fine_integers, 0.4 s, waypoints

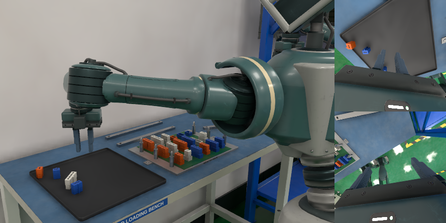R 362 -357 272, 0 0 -100, -12 -99 0, 110. L 468 440 90, 0 -1 -100, -49 -87 1, 27. Base. Camera -439 720 483, 81 -52 -29, -54 -84 1
36246,-35669,27197,31336,-1966,-74,11000,46782,44042,8963,30299,-7982,78,2685,0,0,0

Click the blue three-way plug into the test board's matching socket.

36252,-35663,27156,31330,-1965,-82,11000,47708,52917,6606,31235,-3530,107,2685,-1,-2,0
